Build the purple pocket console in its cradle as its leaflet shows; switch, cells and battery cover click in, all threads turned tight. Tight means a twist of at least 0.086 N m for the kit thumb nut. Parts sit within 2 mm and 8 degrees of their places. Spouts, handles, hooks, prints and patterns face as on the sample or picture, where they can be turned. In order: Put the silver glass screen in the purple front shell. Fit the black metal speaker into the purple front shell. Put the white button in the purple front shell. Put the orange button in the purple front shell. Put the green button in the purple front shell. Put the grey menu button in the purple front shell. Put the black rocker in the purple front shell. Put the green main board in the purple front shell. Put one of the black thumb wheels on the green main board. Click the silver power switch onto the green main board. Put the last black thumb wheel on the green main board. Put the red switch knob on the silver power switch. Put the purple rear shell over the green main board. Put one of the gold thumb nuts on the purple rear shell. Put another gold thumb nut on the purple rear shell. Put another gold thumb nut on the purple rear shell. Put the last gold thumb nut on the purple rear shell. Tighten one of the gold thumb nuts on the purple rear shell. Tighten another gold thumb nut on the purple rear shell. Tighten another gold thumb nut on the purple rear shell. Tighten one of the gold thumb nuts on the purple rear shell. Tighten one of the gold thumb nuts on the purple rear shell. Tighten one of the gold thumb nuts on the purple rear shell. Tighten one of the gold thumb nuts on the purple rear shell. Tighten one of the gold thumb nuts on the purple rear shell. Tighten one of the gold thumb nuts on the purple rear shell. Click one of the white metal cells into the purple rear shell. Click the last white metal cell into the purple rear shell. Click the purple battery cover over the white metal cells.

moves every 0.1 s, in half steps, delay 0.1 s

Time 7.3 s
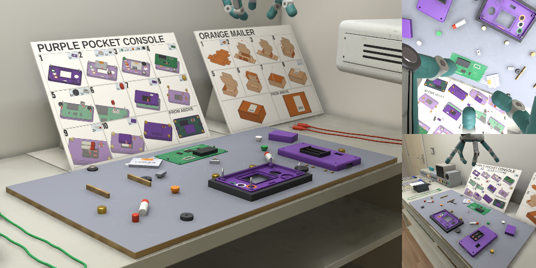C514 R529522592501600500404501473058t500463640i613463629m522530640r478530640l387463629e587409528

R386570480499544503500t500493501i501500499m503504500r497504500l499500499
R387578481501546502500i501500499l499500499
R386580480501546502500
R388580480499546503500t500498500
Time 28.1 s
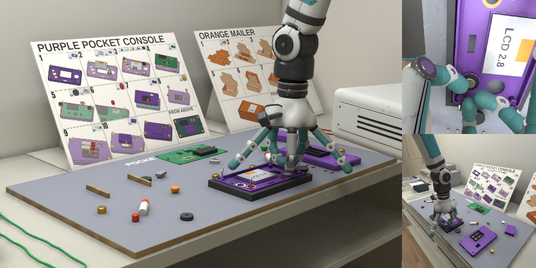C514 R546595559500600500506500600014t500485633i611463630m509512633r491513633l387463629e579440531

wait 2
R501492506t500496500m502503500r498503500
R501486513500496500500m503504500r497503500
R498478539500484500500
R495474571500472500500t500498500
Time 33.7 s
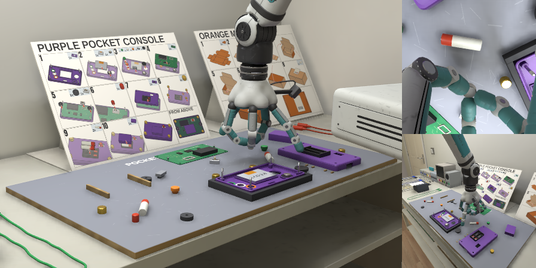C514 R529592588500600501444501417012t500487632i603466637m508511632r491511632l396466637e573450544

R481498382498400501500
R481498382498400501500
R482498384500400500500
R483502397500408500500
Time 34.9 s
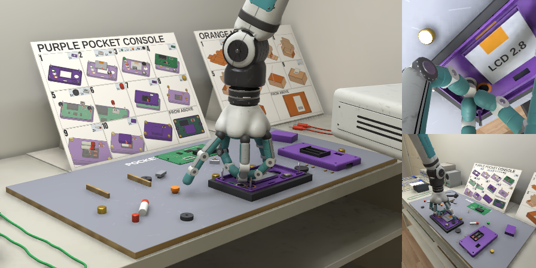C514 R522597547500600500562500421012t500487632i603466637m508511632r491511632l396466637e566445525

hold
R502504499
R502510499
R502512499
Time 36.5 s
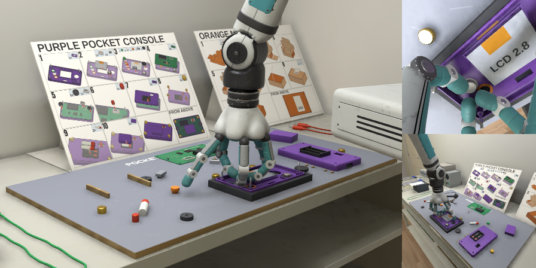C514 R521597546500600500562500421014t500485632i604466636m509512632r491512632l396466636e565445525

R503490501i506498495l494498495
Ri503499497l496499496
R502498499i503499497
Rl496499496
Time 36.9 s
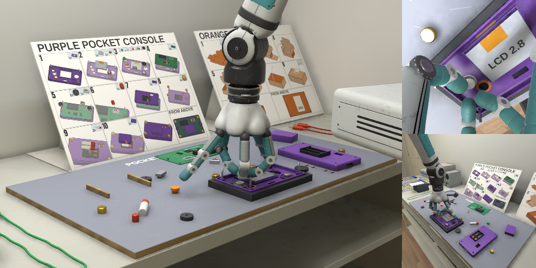C514 R521596546500600500562500421015t500484632i609464633m509513632r491512632l391464633e567444524

Rl496499496
R500494500t500496500m502503500r498503500
R499488498i503499497
R482478495500498500500
R460470489500494500500
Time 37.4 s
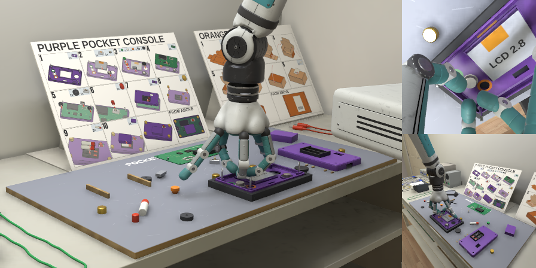C514 R521595546500600500562500421020t500482632i611464631m510515632r489514632l391465633e567444524

R433472483500490500500
R406482479500490500500
R399500478500490500500
R409516479500492500500
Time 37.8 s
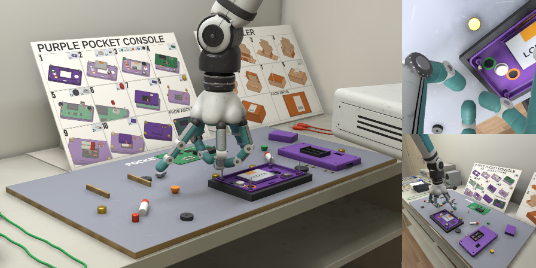C514 R507590543500600500566500425023t500480632i612464630m511516632r489515632l391465633e563445521

R434524485499494503500
R463522490
R486514497
hold
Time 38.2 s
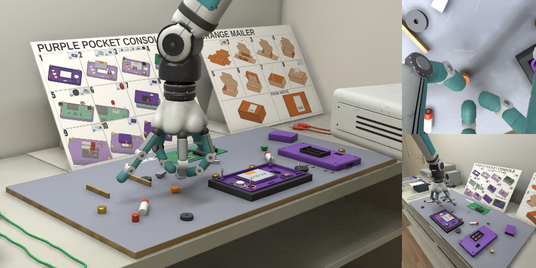C514 R492594540500600500570500428023t500480632i612464630m511516632r489515632l391465633e554453520

R502500499500500500500
hold
hold
R501504497
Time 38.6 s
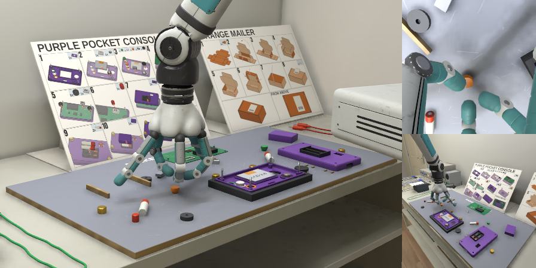C514 R491595540500600500570500428023t500480632i612464630m511516632r489515632l391465633e553454520

R501510497
R499516498
R499518498
R502516499
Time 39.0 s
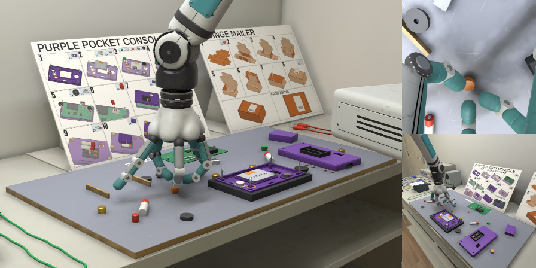C514 R490598539500600500570500428023t500480632i612464630m511516632r489515632l391465633e551455520

R503512498
hold
hold
hold
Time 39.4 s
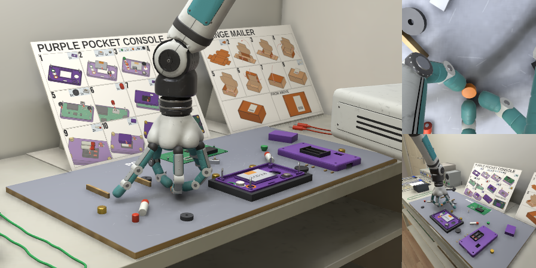C514 R490601539500600500570500428023t500480632i612464630m511516632r489515632l391465633e550457521

Rt500503500i501500499m498497500r502498500
Rt500505500m498496500r503497500
Rm497496500r503497500
Rt500505500m497496500r503496500
Rt500505500m497496500r503496500
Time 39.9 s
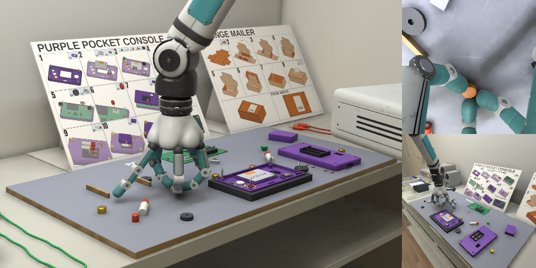C514 R490601539500600500570500428017t500484632i611464631m510513633r490513632l391465633e550457521

Rt500502500m499498500r503496500
Rt500501498m499498498r501499498l496499497
Ri499500500l498499498
Ri499500501l500500499
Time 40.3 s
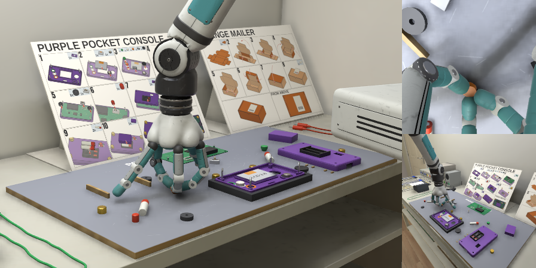C514 R490600539500600500570500428011t500486633i611464631m508511633r493511633l391465633e550457521

Ri499500501m499499499r499500500l502501502
R504496500l505502504
R507488500500502500500i499500500l505502504
R525474503500514500500t500501500r501499500l503501502
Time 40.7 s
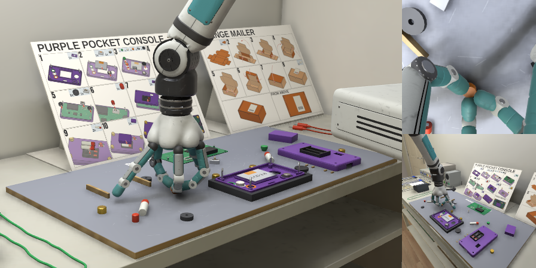C514 R490600539500600500570500428012t500486632i608465633m508511632r492511632l391465633e550457521

R556456507502530499500r501499499l502500502
R587452511503546498500i497501502l501500501
R611462515505562497500
R618484516505568497500r501499499l499500499
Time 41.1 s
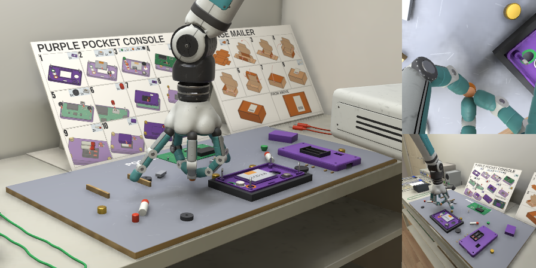C514 R498594540501600501558500418011t500486632i607465634m508511632r492511632l394466636e559448520

R610504514503564498500l499500499
R585518511503550498500l501500500
R551522506503530498500
R523518502502514499500
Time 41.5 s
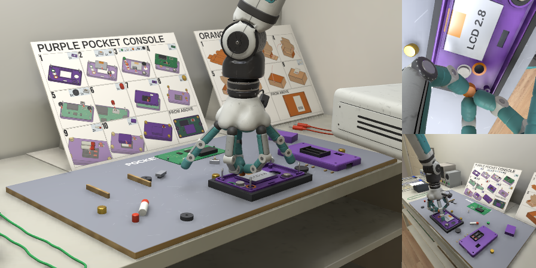C514 R524593544503600503510503401011t500486632i604466636m508511632r492511632l396466636e569442521

R509508499
R504500500
hold
hold
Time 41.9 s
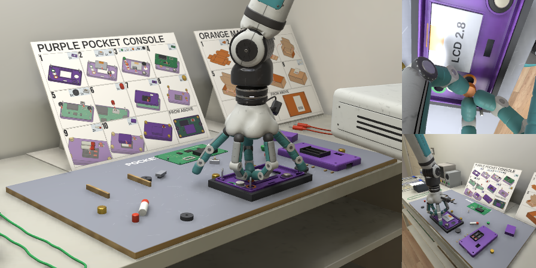C514 R526595544504600503504503400011t500486632i604466636m508511632r492511632l397466637e568443522

R502508499t500502499m500500501
R502516499
R502518499
R502514499m499499499r502498498
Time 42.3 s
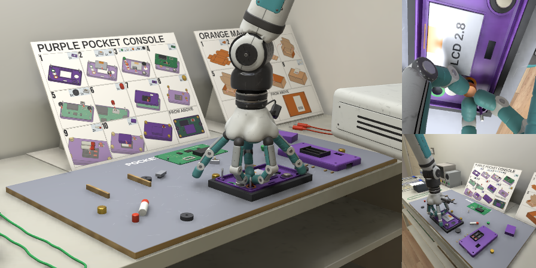C514 R526597544504600503504503400011t500486632i604466636m508511633r492511632l397466637e566444523

hold
hold
R503500501
hold
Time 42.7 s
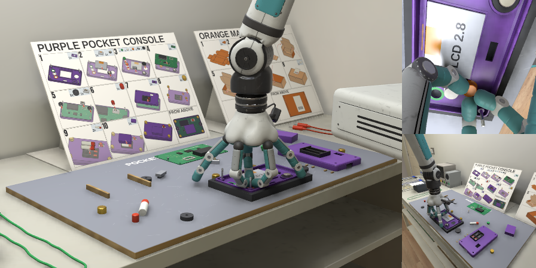C514 R526599544504600503504503400011t500486633i604466636m508511633r493511631l397466637e565445523

Rr501499499
Rt500501500m499500500r500499500
Rt500499500m500501500r500501500
Rm501501500r499501500
Rt500498500
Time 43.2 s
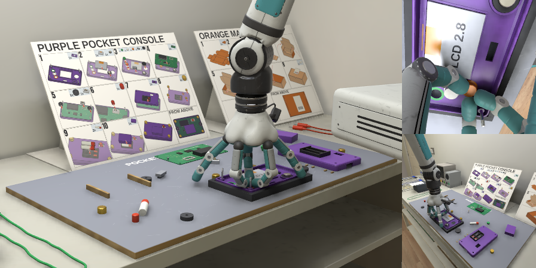C514 R526599544504600503504503400011t500486633i604466636m508511633r492511632l397466637e565445523

Rm501502500r499502500
hold
R502496499m501502501r499502501
R502492499m501501501
R502486499i502499499l498499498
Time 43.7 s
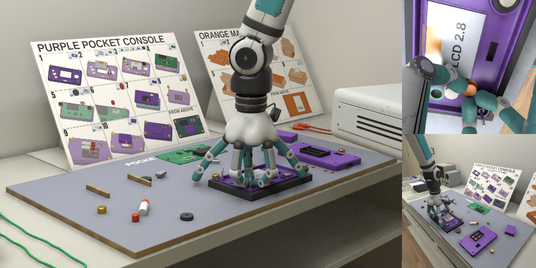C514 R526599544504600503504503400015t500484633i604466636m509513633r492513631l397466637e565445523

R503482498i505498496l494498496
R503482498i506498495l493498495
R503486501i506499495r499500501l494498495
Ri504499496l496499497
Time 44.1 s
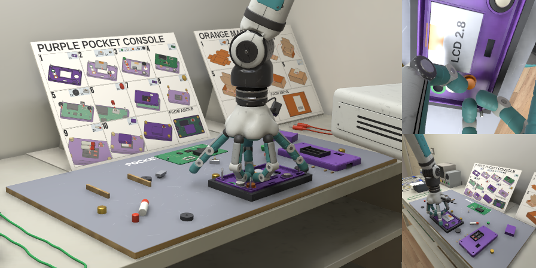C514 R526596544503600503504503400016t500484633i609464632m509513633r491513632l391464633e567443522

Ri503499498
hold
Rl499500499
Rt500498500m501501500r499501500
R503498505500504500500t500496500m502503500r498503500
R506498517501510502500
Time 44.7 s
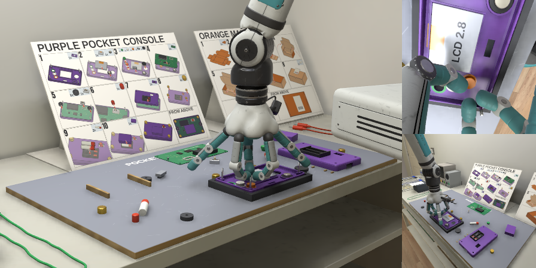C514 R526595544504600503504503400016t500484633i613463629m510513633r490513633l388463629e568443522

R510498543501526502500
R516498570501544502500
R520498596499556503500
R522498611500564504500
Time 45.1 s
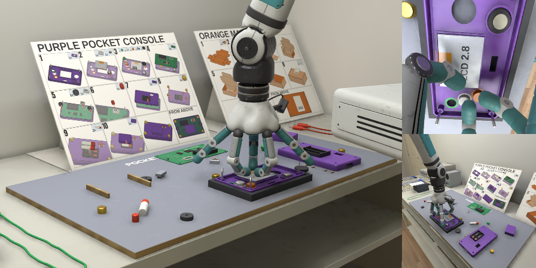C514 R528595553503600503485504401023t500480633i613463629m511516633r489516633l387463629e569443527

R524498617502566503500
R524498617502566503500
R523496616501564502500
R523498616501562502500
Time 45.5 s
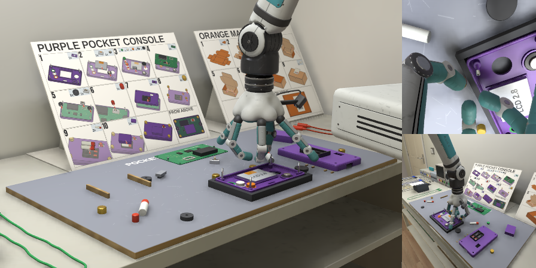C514 R533595578502600502440502420023t500480633i613463629m511516633r488516633l387463629e572447539

R524498617499560503500
R523498613499558503500
R522498599501550502500
R519498583501540502500
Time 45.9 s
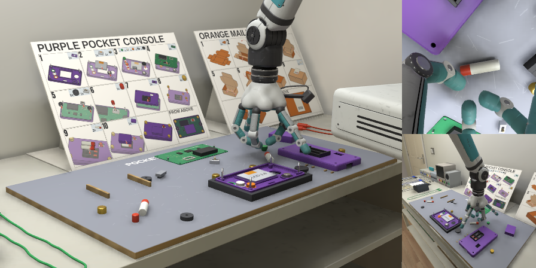C514 R537595604501600500411500455023t500480633i613463629m511516633r488516633l387463629e576454552

R512498554501526502500
R507498526500512500500
R503498508502504499500
hold
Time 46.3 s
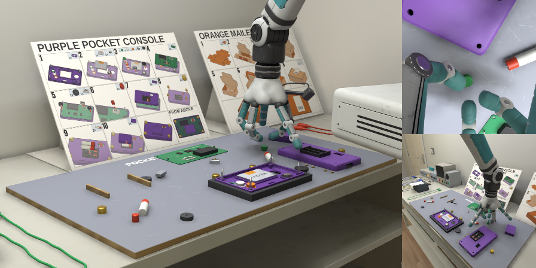C514 R540595616500600499403500475023t500480633i613463629m511516633r488516633l387463629e577458558

hold
hold
R503510501
R503520501
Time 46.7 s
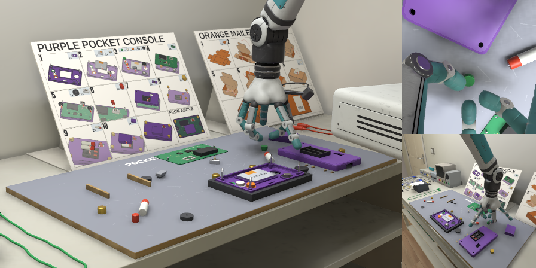C514 R540595617500600500403500476023t500480633i613463629m511516633r488516633l387463629e577458558

R504524500
R503520498
R503512498
R502502499
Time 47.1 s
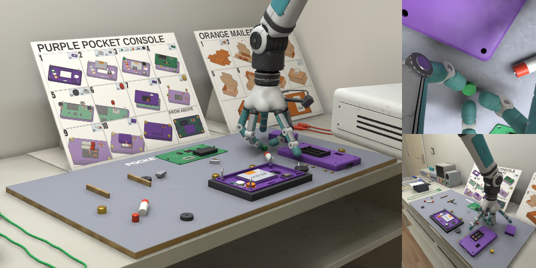C514 R540600617500600500403500475023t500480633i613463629m511516633r488516633l387463629e576461560

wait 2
Rt500504500m498497500r502497500
Rt500506500m497495500r503496500
Rr503496500
Rt500505500m497495500r503496500
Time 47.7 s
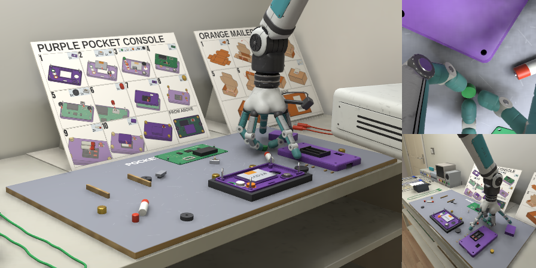C514 R540601617500600500403500475018t500483633i613463629m510514633r490514633l387463629e576461560

Rt500505500m496495500r503496500
Rt500502499m499499499r501499499
Rt500502497i497501502m499499497r501499498l504501503
Ri496502504l505502505
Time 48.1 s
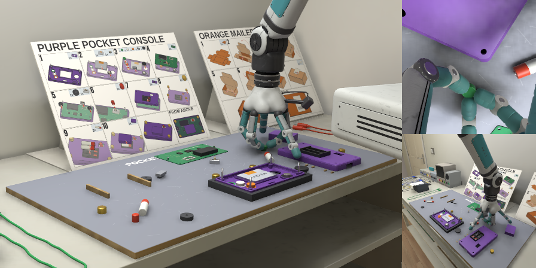C514 R540600617500600500403500475011t500487634i613463629m508511635r492512634l387463629e576461560

Rt500501498i495502505l505502504
Rt500501499i495502505m499499499l505502504
R502496499i498501502
R502490499l503501502
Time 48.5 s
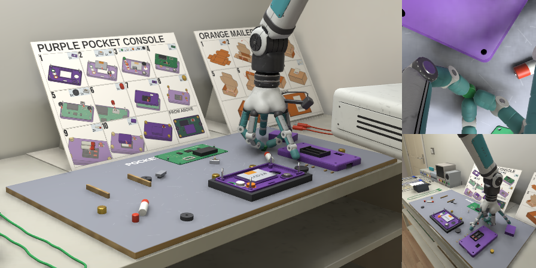C514 R540600617500600500403500475012t500487632i608465634m508511632r492512632l393466634e576461560

R500476488498508501500
R495456473499524503500
R485448450501544502500m500499500l501500501
R477452425498564501500
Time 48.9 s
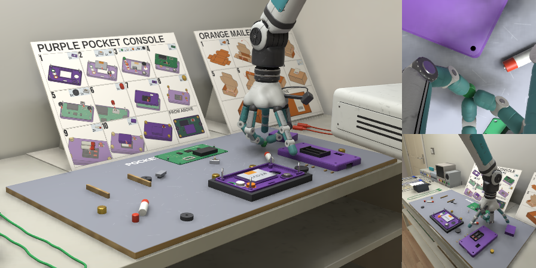C514 R539596614499600500401499483012t500487632i607466634m508511632r492512632l396466636e577457557

R472468407496580500500
R469484401496586500500
R468494400496586500500
R470498399497586502500
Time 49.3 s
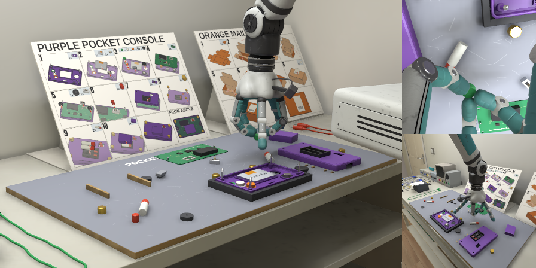C514 R533589595499600499407499538012t500487632i607466634m508511633r492512632l396466637e576448545

R470498399497586502500
R470498399496584500500
R470498399494582499500
R470500399496582500500
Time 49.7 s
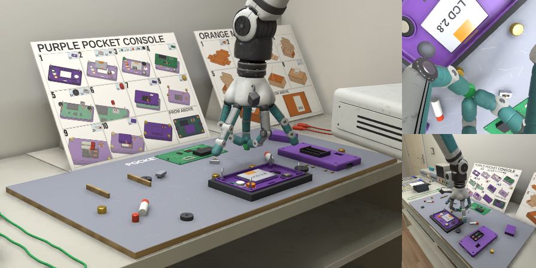C514 R525588574498600498448500585012t500487632i607466634m508511633r492512632l396466637e574444535

R470506408496578500500
R474518417496568500500
R482526438496550500500
R491526463497530502500
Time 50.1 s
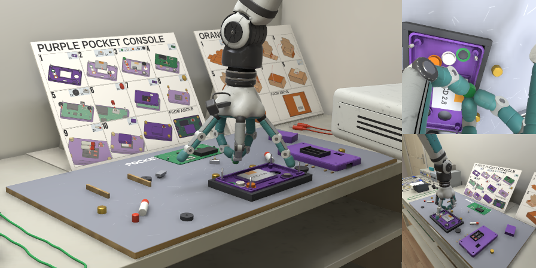C514 R519590553497600497502503600012t500487632i607466634m508511633r492512632l396466637e570443526

R497518483498514501500
R501506494r500498499
hold
hold
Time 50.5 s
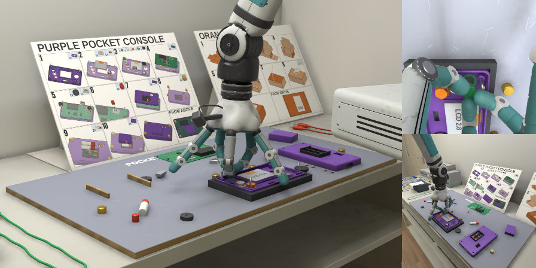C514 R517595548496600497517504599012t500487632i607466634m508511633r492512632l396466637e566445526

R503506501
R501514502
R501518502
R502514499
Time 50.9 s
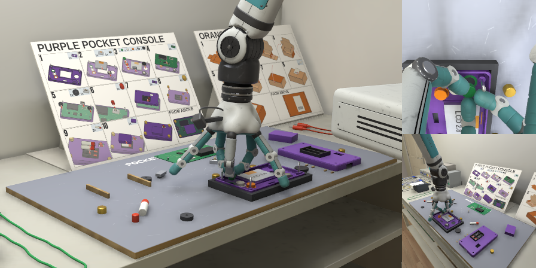C514 R517596548496600497516504599012t500487632i607466634m508511633r491511632l396466637e565446526

R502506499
R502500499
hold
hold
